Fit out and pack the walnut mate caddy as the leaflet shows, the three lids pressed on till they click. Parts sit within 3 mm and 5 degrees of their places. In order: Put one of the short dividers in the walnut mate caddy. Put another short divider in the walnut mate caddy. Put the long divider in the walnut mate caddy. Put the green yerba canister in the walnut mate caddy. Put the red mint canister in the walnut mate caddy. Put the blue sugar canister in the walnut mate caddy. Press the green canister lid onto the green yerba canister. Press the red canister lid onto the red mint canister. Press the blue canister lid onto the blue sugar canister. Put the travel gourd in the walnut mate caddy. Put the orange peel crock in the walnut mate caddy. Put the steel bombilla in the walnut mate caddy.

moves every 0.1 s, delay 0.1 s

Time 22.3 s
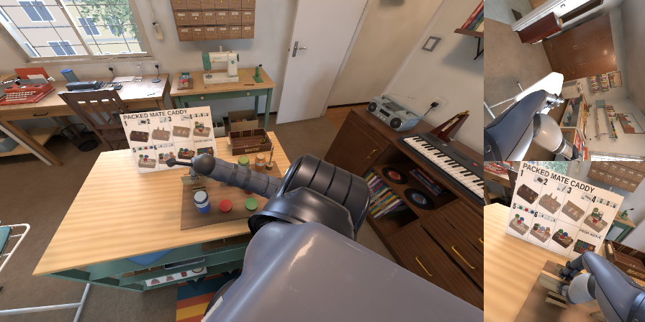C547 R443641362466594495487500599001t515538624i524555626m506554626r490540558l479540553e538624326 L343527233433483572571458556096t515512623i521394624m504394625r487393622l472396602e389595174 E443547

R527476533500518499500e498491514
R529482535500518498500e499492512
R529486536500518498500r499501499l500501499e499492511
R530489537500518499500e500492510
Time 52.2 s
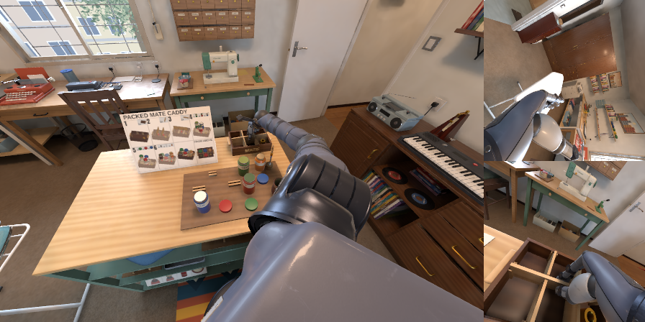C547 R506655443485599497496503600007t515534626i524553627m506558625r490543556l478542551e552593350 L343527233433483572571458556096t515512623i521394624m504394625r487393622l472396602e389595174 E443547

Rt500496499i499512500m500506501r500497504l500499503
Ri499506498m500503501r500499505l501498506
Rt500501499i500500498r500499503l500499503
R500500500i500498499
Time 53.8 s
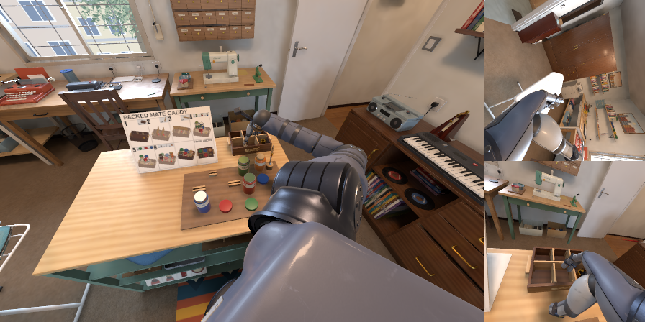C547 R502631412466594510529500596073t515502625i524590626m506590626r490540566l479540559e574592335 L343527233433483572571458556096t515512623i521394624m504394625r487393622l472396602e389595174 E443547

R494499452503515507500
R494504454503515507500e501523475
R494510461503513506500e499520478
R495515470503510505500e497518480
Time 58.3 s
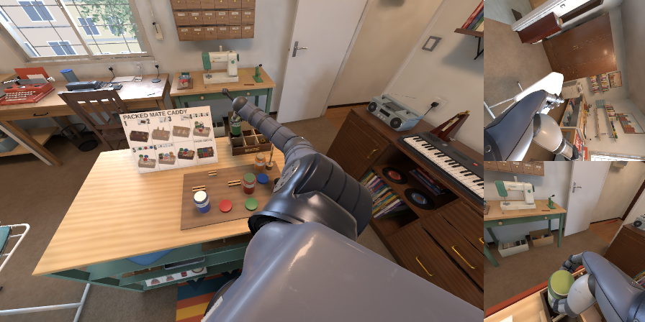C547 R488629448460588528559501581052t515510625i524577626m506578626r490543556l478542551e542597351 L343527233433483572571458556096t515512623i521394624m504394625r487393622l472396602e389595174 E443547

Rt501517498i499493499
R499503500500500499500
R498507501499500498500
R499513501499500498500
R499520500
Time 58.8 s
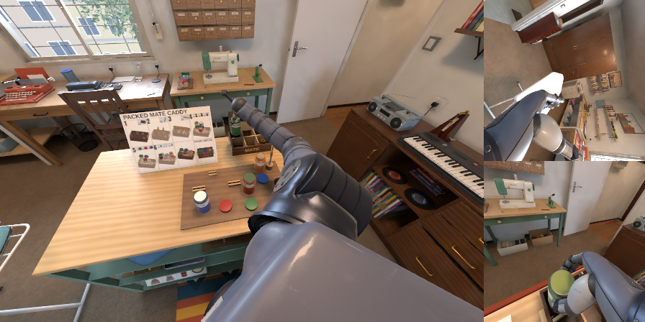C547 R487631448462589527559501581052t515511625i524577626m506578626r490543556l478542551e541597351 L343527233433483572571458556096t515512623i521394624m504394625r487393622l472396602e389595174 E443547

R500525500
R500526500
R501524499
R501520499e499503498
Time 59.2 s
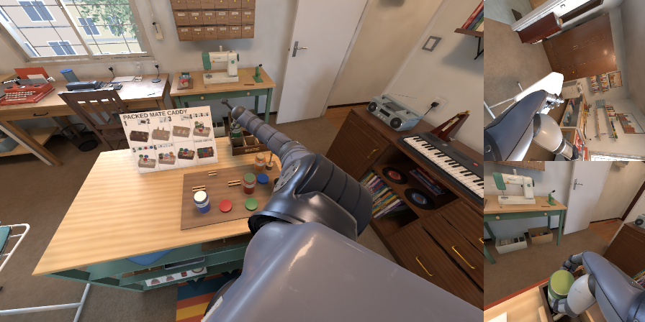C547 R487641448463589527559501581052t515511625i524577626m506578626r490543556l478542551e539601350 L343527233433483572571458556096t515512623i521394624m504394625r487393622l472396602e389595174 E443547

R500515500e499501499
R500511500
R500506500
R500502500
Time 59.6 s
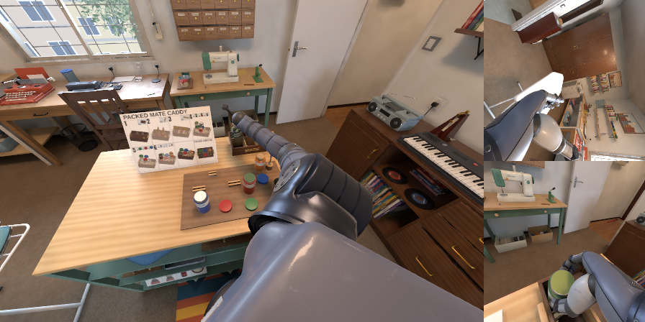C547 R487647448462589527559501581052t515511625i524577626m506578626r490543556l478542551e538602349 L343527233433483572571458556096t515512623i521394624m504394625r487393622l472396602e389595174 E443547

R500502500
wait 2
Rt501509500i499496500m500495499
Rt499500500i500499500m500499500
Rt500498500i500502500m500502500
Rt500498500i500503500m500503500
Rt500497500i500504500m500504500
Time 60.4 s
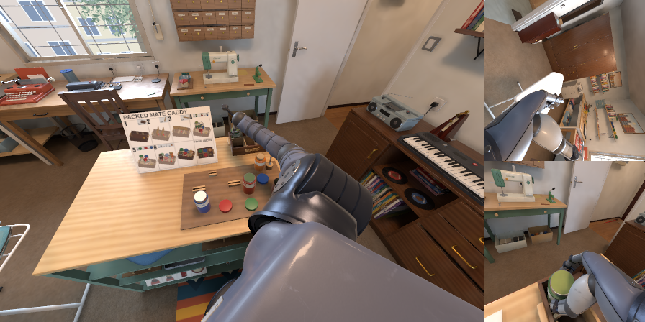C547 R487647448463589527559500581055t515508625i524579626m506579626r490543556l478542551e538602349 L343527233433483572571458556096t515512623i521394624m504394625r487393622l472396602e389595174 E443547

Rt500493500i500510500m500510500r500499502l500499501
Ri500510500m500510500r500497503l500500503
Rt500497500r500498506l500499504
Rt500501500r500499504
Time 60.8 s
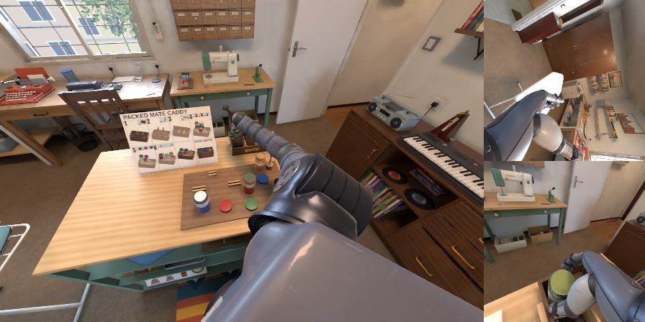C547 R487648448463589527559500581072t515502625i524589626m506589626r490541558l478541553e537602349 L343527233433483572571458556096t515512623i521394624m504394625r487393622l472396602e389595174 E443547

Rr500500503l501497504
R500497500r500500502l501498503
R500491500r500500502l501499503
R500485498r500500502
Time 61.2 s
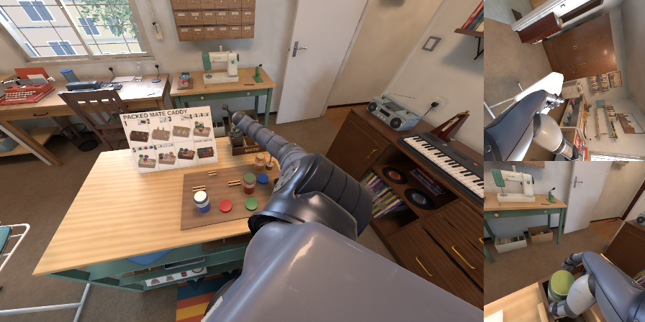C547 R487646448462589527559500581072t515504625i524590626m506590626r490540563l479539557e538602349 L343527233433483572571458556096t515512623i521394624m504394625r487393622l472396602e389595174 E443547

R501479495500499499500r500500502l500500502
R504476486500495500500t500499500r500500502
R507477472500489500500
R509481461500486500500
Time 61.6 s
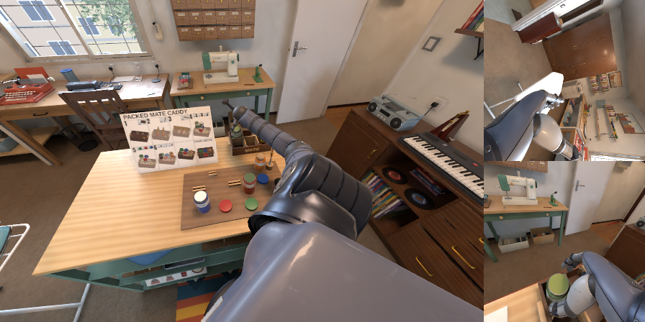C547 R488637444461589525554500584072t515504625i524590626m506590626r490540565l479539560e544600349 L343527233433483572571458556096t515512623i521394624m504394625r487393622l472396602e389595174 E443547

R510484453500484500500
R509488450499483500500
R508491449499484500500
R509494449499484500500
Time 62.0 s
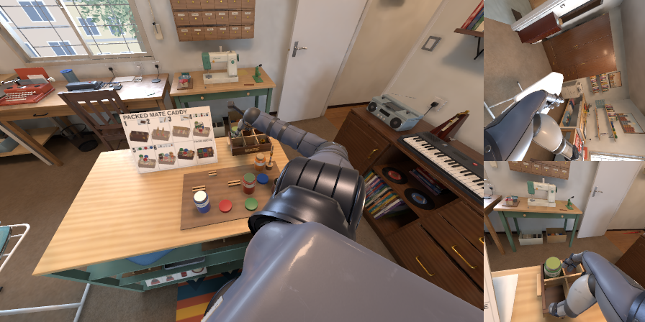C547 R492630423457589516533500594072t515503625i524590626m506590626r490540566l479539560e565594342 L343527233433483572571458556096t515512623i521394624m504394625r487393622l472396602e389595174 E443547

R511496449499484500500
R512497449499484501500e530502464
R511498449500485501500e528500462
R511500449500485500500
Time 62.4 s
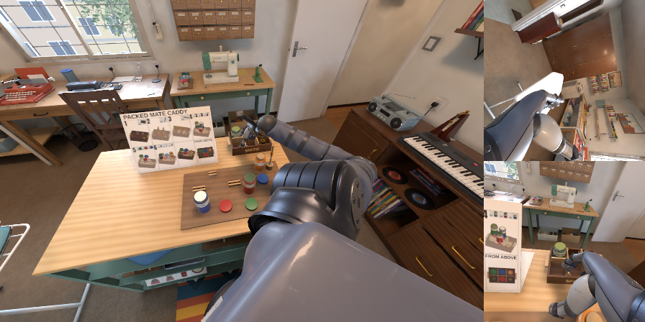C547 R496628403454589506513500599072t515503625i524590626m506590626r490540566l479539560e579595327 L343527233433483572571458556096t515512623i521394624m504394625r487393622l472396602e389595174 E443547

R511502449499484500500
R510504449499484500500e520502457
R510507449500484500500e511513451
R510511453500484500500e504518449
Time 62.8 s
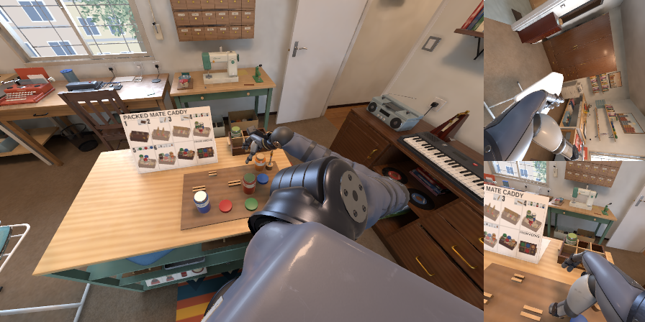C547 R501628377455589494487500599072t515503625i524590626m506590626r490540566l479539560e589596309 L343527233433483572571458556096t515512623i521394624m504394625r487393622l472396602e389595174 E443547

R509515458499484501500e499516453
R506517469499488501500e496513464
R503516483499494500500e495510478
R501512494e496507490
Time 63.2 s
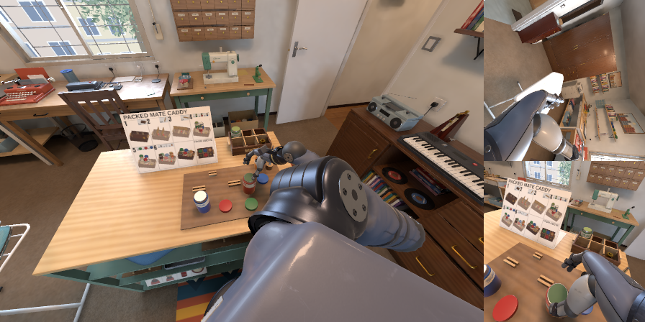C547 R504633362456589486469500595072t515503625i524590626m506590626r490540566l479539560e589603289 L343527233433483572571458556096t515512623i521394624m504394625r487393622l472396602e389595175 E443547

R500507499500499500500
R500503500
hold
hold
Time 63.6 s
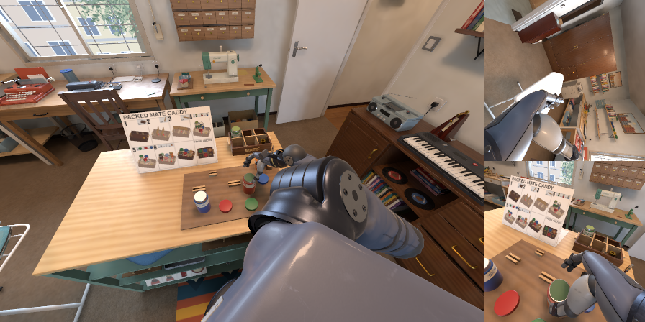C547 R504636360456589485467500594072t515503625i524590626m506590626r490540566l479539560e588605286 L343527233433483572571458556096t515512623i521394624m504394625r487393622l472396602e389595174 E443547

R500507500
R500515500
R500521500
R501524501t500503500i500498500m500496500
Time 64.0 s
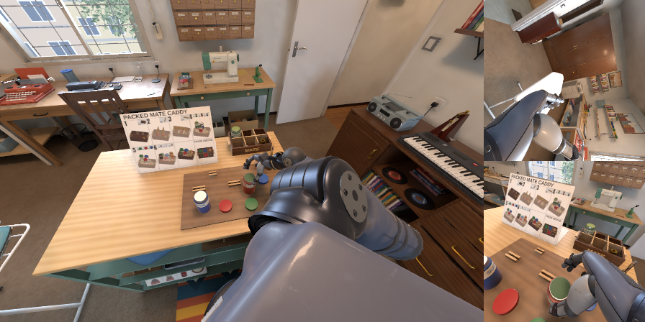C547 R504640360456589485467500594072t515503625i524590626m506590626r490540566l479539560e587606285 L343527233433483572571458556096t515512623i521394624m504394625r487393622l472396602e389595174 E443547

R501519501t500511500i500490500m500488500
R500513500
Rt500510500i500490500m500495500
R500503499t500496499m500496499
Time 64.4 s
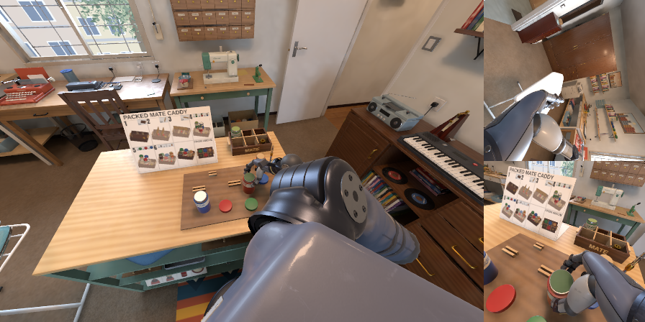C547 R504647360456589485467500594055t515511625i524582626m506581626r490540566l479539560e586608283 L343527233433483572571458556096t515512623i521394624m504394625r487393622l472396602e389595174 E443547

Rt500505499i499497499m500495498
R500501500499500500500t501520497i499491498m500488497r500501498l500501498
Rt502536493i498486498m500485496r500500497l501500497
Rt502537492i499485498m500484496
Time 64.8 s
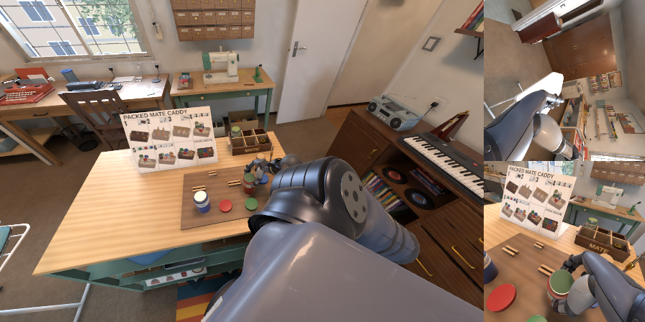C547 R504647360456589484467501594052t515512624i524579625m506578625r490541565l478539559e586608283 L343527233433483572571458556096t515512623i521394624m504394625r487393622l472396602e389595174 E443547

R500500500t502534493i499484498m500483496r500500497l501501497
R500495500t502530493i499485497m500484496r500500497l501500497
R500487501500501500500t502525495i498487498m500485497
R501476508500504500500t501521497i498490499m500488498r500500497l500500498
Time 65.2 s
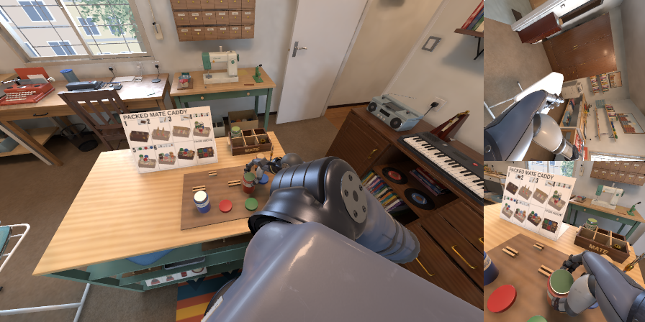C547 R504645360456588484467501594050t515513624i524579625m506578625r491540561l479540555e586608284 L343527233433483572571458556096t515512623i521394624m504394625r487393622l472396602e389595174 E443547

R502466516500508500500t501517498i499492499m500490498l500500498
R502463526500513500500t501514498i499493499m500492498r499501497
R502466535500516500500t501512498i499494499l500501498
R502471540500518499500t501512499m500493499
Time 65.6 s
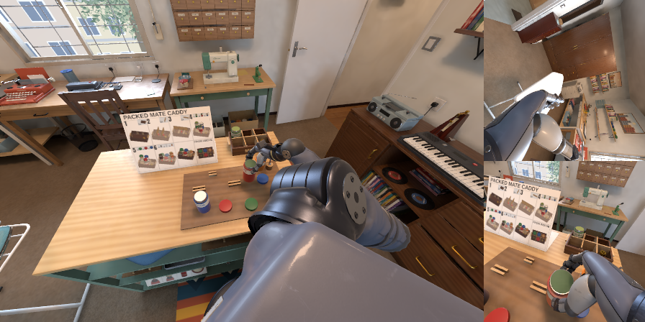C547 R505630369454588491482501598052t515512624i524579625m506578626r490541558l479539553e585608290 L343527233433483572571458556096t515512623i521394624m504394625r487393622l472396602e389595174 E443547

R503475543500518499500t501516498m500492498r500501499
R503479544501518500500t501520497i499492499m500490498l500501499
R503482544501518500500t501522497i499491499r500502499
R503485543500518499500
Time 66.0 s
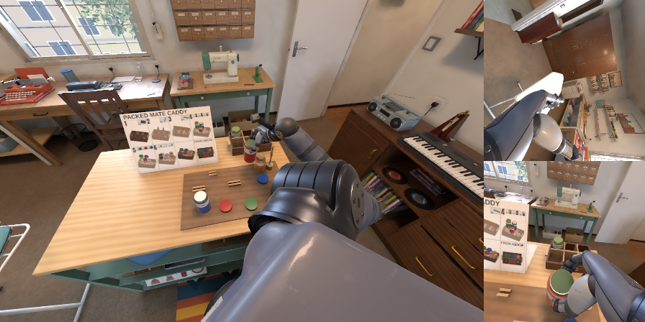C547 R506620389454589504509501600051t515512624i524579625m506578625r490542557l478541551e579610306 L343527233433483572571458556096t515512623i521394624m504394625r487393622l472396602e389595174 E443547

R503488544500518499500t501521497
R503491544500519499500e486487538
R502495544500519499500t501519498e486485537
R502499543500518499500e484485534
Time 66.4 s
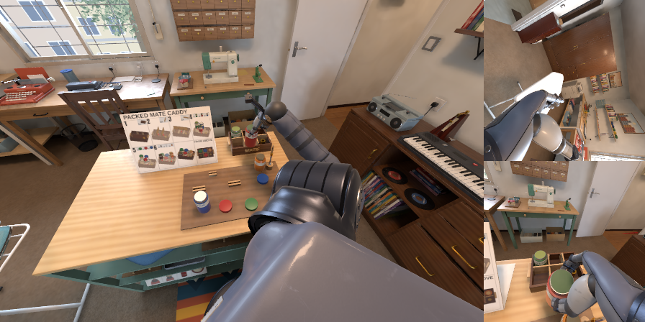C547 R508614409458589516537501593051t515512624i524579625m506578626r490543556l478541551e573606323 L343527233433483572571458556096t515512623i521394624m504394625r487393622l472396602e389595174 E443547

R502503542500518499500e483486531
R502509539500517500500e482488526
R501516534500516500500e482492521
R501523524501512499500e485498513
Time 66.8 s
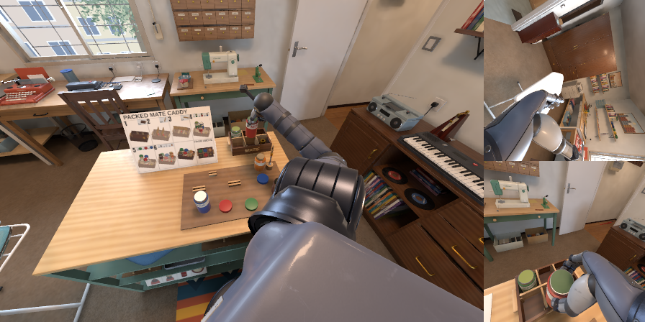C547 R509616425463590525557501582051t515512624i524579625m506578626r490543556l478541551e565601337 L343527233433483572571458556096t515512623i521394624m504394625r487393622l472396602e389595174 E443547

R501528515501508499500e488504505
R500526507500504500500t501518498i499492499e493506500
R500519501e497505498
R499510499e500503498
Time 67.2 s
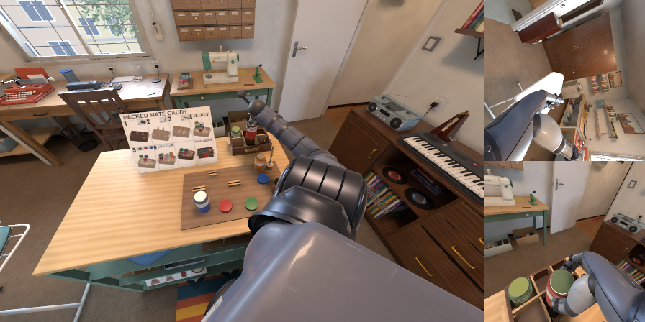C547 R510627433467590530568501573051t515512624i524579625m506578626r490543556l478541551e560601340 L343527233433483572571458556096t515512623i521394624m504394625r487393622l472396602e389595174 E443547

hold
hold
hold
R500504500499500499500
R499508499498500498500
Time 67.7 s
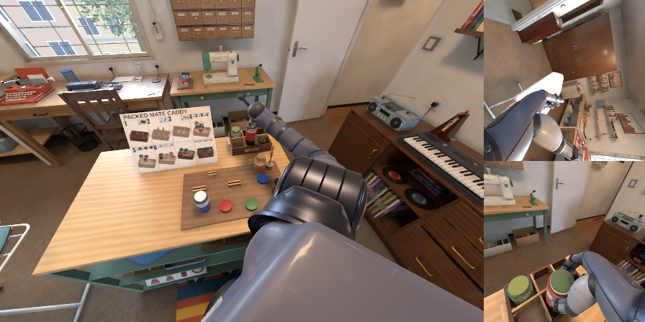C547 R509628433467590530568501573051t515512624i524579625m506578626r490543556l478541551e560602340 L343527233433483572571458556096t515512623i521394624m504394625r487393622l472396602e389595174 E443547

R499516499
R500523500
R500527500
R500526500
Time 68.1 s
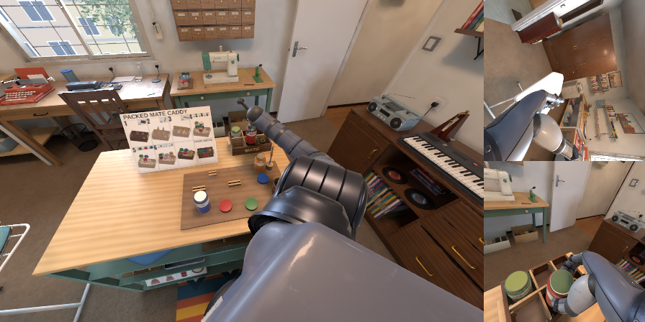C547 R509635433469591528568501573051t515512624i524579625m506578626r490543556l478541551e558604339 L343527233433483572571458556096t515512623i521394624m504394625r487393622l472396602e389595174 E443547

R500523500
R500518500e499502498
R500513499e500500499
R500509499
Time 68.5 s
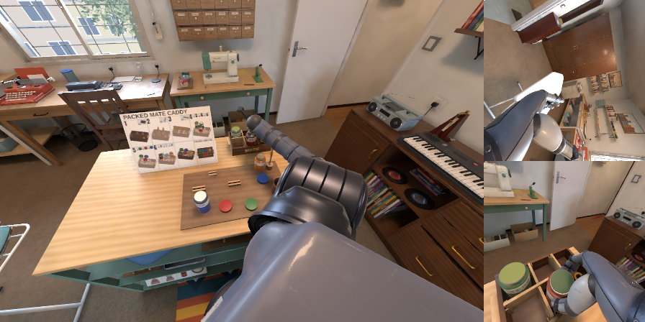C547 R509645433469591528568501573051t515512624i524579625m506578626r490543556l478541551e557607337 L343527233433483572571458556096t515512623i521394624m504394625r487393622l472396602e389595174 E443547

R500506500
R500502500
hold
hold
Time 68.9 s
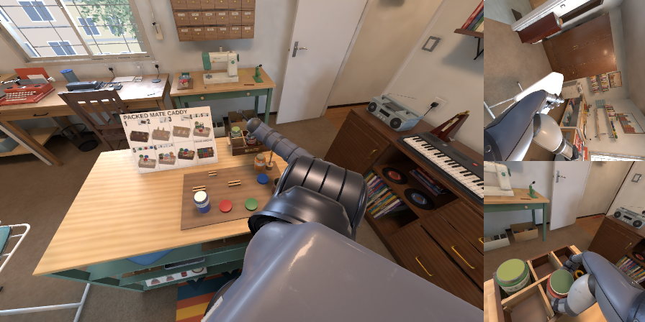C547 R509647433469591528568501573051t516512624i524579625m506578626r490543556l478541551e557608337 L343527233433483572571458556096t515512623i521394624m504394625r487393622l472396602e389595174 E443547

Rt500514499i500494500m500493499
Rt500505500i500498500m500498500
Rt500499500i500501500m500501500
Rt500498500i500502500m500502500
Rt500497500i500503500m500503500
Rt500496500i500504500m500504500
Rt500492500i500509500m500510500r500499502l500500503
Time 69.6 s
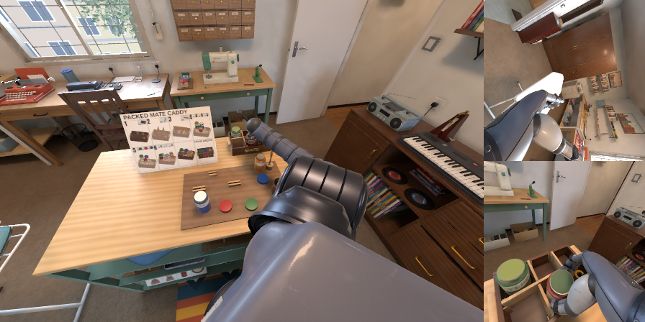C547 R509647433469591528568501573056t515509625i524581625m506580626r490543556l478541551e557608337 L343527233433483572571458556096t515512623i521394624m504394625r487393622l472396602e389595174 E443547

Rt500495500r500498506l500499503
Rr500499504l501498506
Rr500499503l500499504
R500500500r500500502l500500503
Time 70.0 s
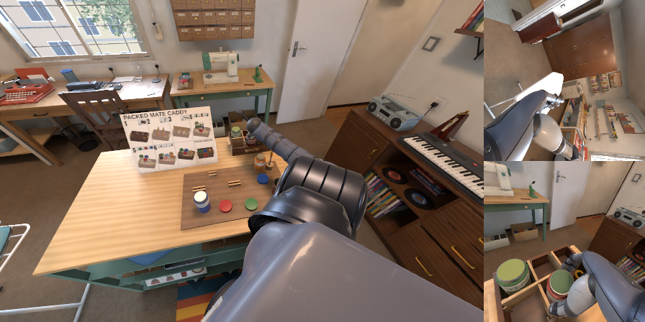C547 R509647433469591528568501573071t515503625i524589626m506590626r490541561l478540554e557608337 L343527233433483572571458556096t515512623i521394624m504394625r487393622l472396602e389595174 E443547

R500495500l500500502
R500487500r500500502
R498478497500499500500r500500502
R496471492500496500500t500499500i499501500r500500502l501500501
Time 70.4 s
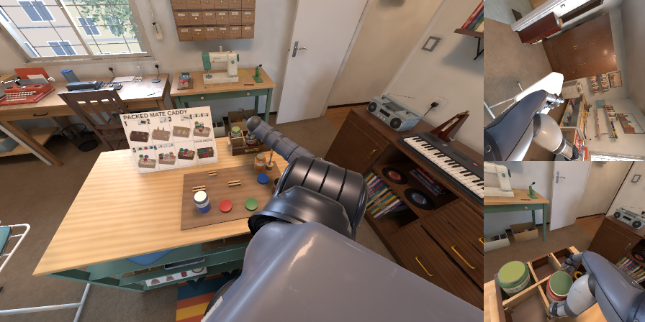C547 R509645433469591528568501573072t515503625i524590626m506590626r490541562l478540558e557607337 L343527233433483572571458556096t515512623i521394624m504394625r487393622l472396602e389595174 E443547

R491471483500491500500r500500502
R486475474501485501500e520492494
R482481467501482501500r500499501l500499501e521494490
R479485464500482501500r500499501
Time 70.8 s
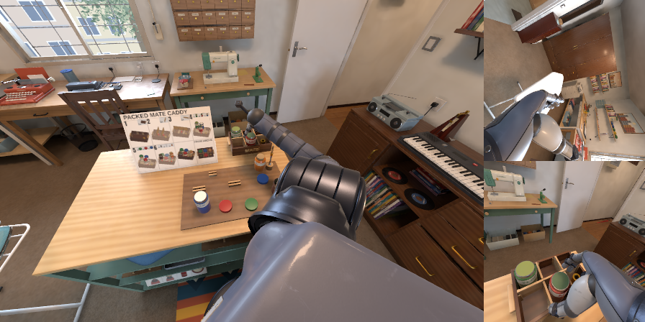C547 R505632426465590525558500582073t515503625i523591626m506590626r490541565l479540559e563604336 L343527233433483572571458556096t515512623i521394624m504394625r487393622l472396602e389595174 E443547

R478489462500482501500
R478492461500481501500
R477494460500481501500e512498490
R476496460500482501500e511497492
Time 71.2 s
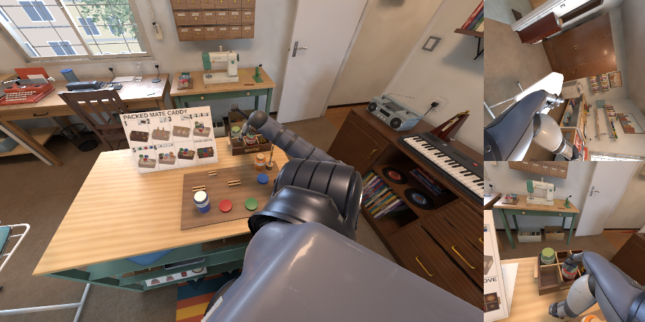C547 R495626409458590514533500594073t515502625i523591626m506590626r490540566l479539560e569604330 L343527233433483572571458556096t515512623i521394624m504394625r487393622l472396602e389595174 E443547

R476498460500482501500e509498492
R476499459500481501500e507498493
R476500459499481501500e506498495
R476501459499482501500e505497497
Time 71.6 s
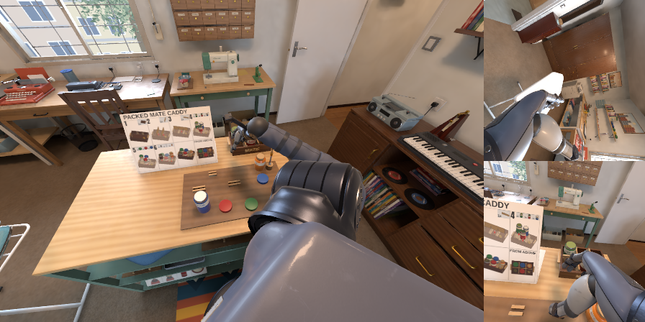C547 R485624390455589503506500600073t515502625i523591626m506590626r490540566l479539560e574603326 L343527233433483572571458556096t515512623i521394624m504394625r487393622l472396602e389595174 E443547

R476502459500482501500e504497499
R476503459500481501500e503496501
R476505459499481501500e501496503
R476506460499482501500e499496506
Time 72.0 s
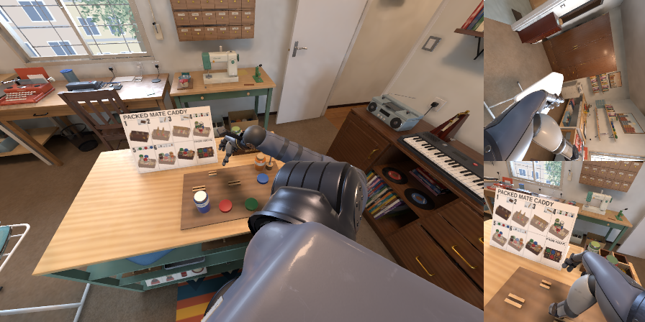C547 R474624372455589490478500597073t515502625i523591626m506590626r490540566l479539560e575602325 L343527233433483572571458556096t515512623i521394624m504394625r487393622l472396602e389595174 E443547

R476507461499482501500e497496509
R476508462499482501500e495496511
R477510463500481501500
R478512464500482502500
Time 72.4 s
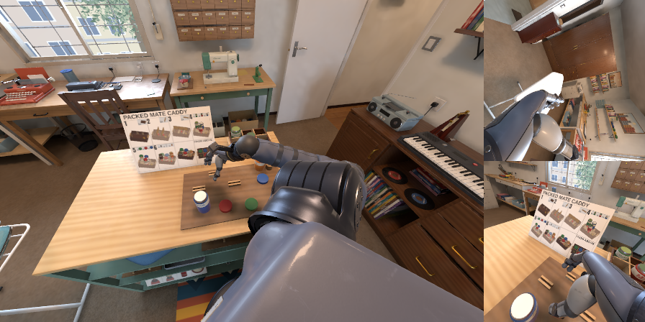C547 R463627354459588477452500588073t515502625i523591626m506590626r490540566l479539560e574601328 L343527233433483572571458556096t515512623i521394624m504394625r487393622l472396602e389595174 E443547

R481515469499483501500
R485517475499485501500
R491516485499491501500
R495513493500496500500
